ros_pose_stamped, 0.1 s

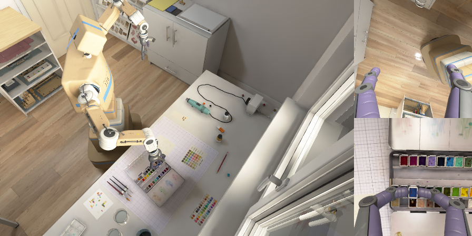R 394 -576 14, 16 -20 -97, -78 -63 0, 13, tips 0 -15 130, 0 15 131. L 370 291 192, 0 0 -100, -34 -94 0, 126, tips 0 75 146, 0 -74 147. Base. Camera 404 -1132 1406, 9 54 -84, 99 -13 2
right_pose: {position: {x: 0.3945, y: -0.5759, z: 0.0140}, orientation: {x: 0.894, y: -0.429, z: 0.118, w: 0.055}}
right_gripper: {position: 0.0132}
right_thumb: {thumb_x: 0.0000, thumb_y: -0.0151, thumb_z: 0.1302}
right_index: {index_x: 0.0000, index_y: 0.0147, index_z: 0.1306}
left_pose: {position: {x: 0.3698, y: 0.2910, z: 0.1919}, orientation: {x: -0.985, y: 0.174, z: 0.000, w: 0.000}}
left_gripper: {position: 0.1261}
left_thumb: {thumb_x: 0.0000, thumb_y: 0.0746, thumb_z: 0.1460}
left_index: {index_x: 0.0000, index_y: -0.0741, index_z: 0.1465}
base: {forward: 0.0000, left: 0.0000, turn_left: 0.000}

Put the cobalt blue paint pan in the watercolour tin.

right_pose: {position: {x: 0.3945, y: -0.5759, z: 0.0139}, orientation: {x: 0.894, y: -0.429, z: 0.118, w: 0.055}}
right_gripper: {position: 0.0179}
right_thumb: {thumb_x: 0.0000, thumb_y: -0.0170, thumb_z: 0.1299}
right_index: {index_x: 0.0000, index_y: 0.0170, index_z: 0.1305}
left_pose: {position: {x: 0.3699, y: 0.2909, z: 0.1919}, orientation: {x: -0.985, y: 0.174, z: 0.001, w: 0.000}}
base: {forward: -0.0001, left: 0.0000, turn_left: 0.000}
